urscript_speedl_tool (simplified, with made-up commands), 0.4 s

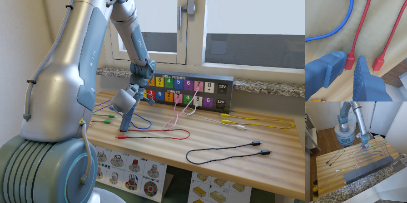R -126 437 744, -34 92 -20, -6 -23 -97, 17. Base. Camera 460, -1 40 91, 100 3 0

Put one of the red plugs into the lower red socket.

speedl(in_tool([0.007, -0.003, 0.021, 0.01, 0.00, 0.01]), a=5)
rq_move(209)
set_base([0.000, 0.000, 0.000])
